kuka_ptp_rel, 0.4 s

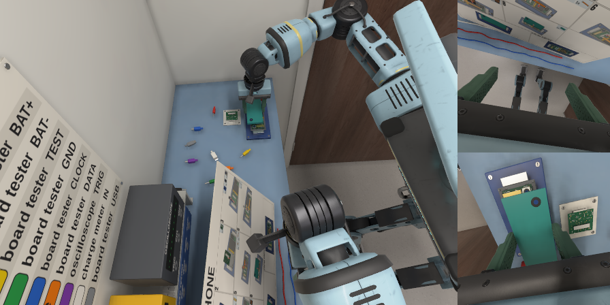R joints -10 114 33 99 106 -76 -66, 488 -466 62, 1 0 -100, 100 -4 1, 57. L joints 147 25 -88 99 -66 98 -103, 460 77 217, 0 0 -100, 0 -100 0, 110. Torso joints 327. Base. Camera 555 204 796, 5 -55 -83, -99 5 -9

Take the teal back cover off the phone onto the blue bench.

R: PTP_REL {A1 -7.88, A2 4.74, A3 2.18, A4 -19.46, A5 5.71, A6 0.01, A7 -15.11}
R: GRIP(47.0)
